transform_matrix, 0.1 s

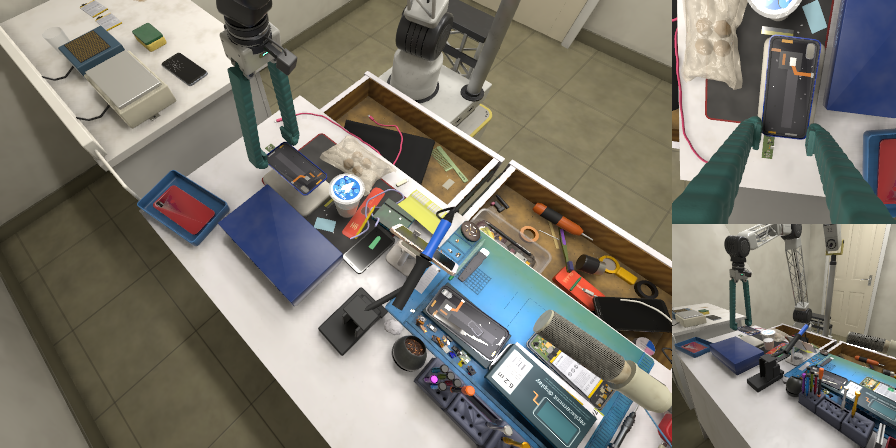R 774 89 108, 0 -13 -99, 100 0 0, 71. Camera 1013 578 728, -28 -34 -90, -71 70 -4
matrix: -0.003 1.000 -0.004 0.774 0.991 0.002 -0.134 0.089 -0.134 -0.005 -0.991 0.108; gripper: 0.071

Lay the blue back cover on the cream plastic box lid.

matrix: 0.000 1.000 0.002 0.775 0.991 0.001 -0.133 0.088 -0.133 0.002 -0.991 0.099; gripper: 0.062
